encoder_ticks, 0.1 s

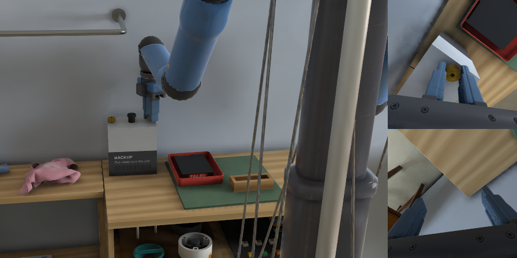R joints 7 19 90 0 -103 23, 568 -277 205, 10 -1 -99, 50 87 4, 94. L joints 10 31 68 0 -99 109, 610 306 183, 0 1 -100, -88 -47 0, 25. Torso joints 782. Base. Camera -1076 430 813, 92 -14 -37, -14 -99 3
2130,2270,3070,2050,873,2307,94,2157,2399,2823,2044,924,3284,25,782,0,0,2048

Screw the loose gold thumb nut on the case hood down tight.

2130,2269,3071,2050,872,2307,94,2157,2397,2825,2045,923,2990,17,782,0,0,2048
